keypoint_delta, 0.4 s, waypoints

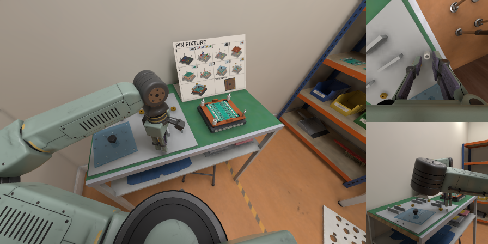R -77 439 287, 1 100 1, -24 1 -97, 26. Base. Camera 503, 0 74 67, 100 0 0

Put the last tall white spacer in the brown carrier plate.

R500532501500500499500500499 B500500500
